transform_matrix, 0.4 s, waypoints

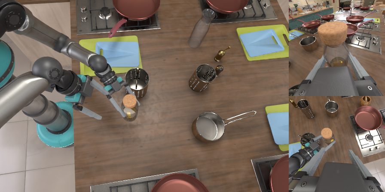R 430 154 352, 44 21 -88, 43 -90 0, 80. L 491 238 201, 86 -20 -46, -22 -98 0, 68. Camera 640 41 1014, -16 32 -93, 80 59 7
right matrix: 0.792 0.427 0.437 0.430 0.374 -0.904 0.208 0.154 0.484 -0.001 -0.875 0.352; gripper: 0.080
left matrix: 0.452 -0.222 0.864 0.491 -0.104 -0.975 -0.196 0.238 0.886 -0.001 -0.464 0.201; gripper: 0.068

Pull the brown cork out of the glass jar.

right matrix: 0.705 0.506 0.497 0.441 0.413 -0.863 0.293 0.184 0.577 -0.001 -0.817 0.332
left matrix: 0.455 -0.205 0.866 0.485 -0.094 -0.979 -0.182 0.202 0.885 0.001 -0.465 0.180; gripper: 0.058
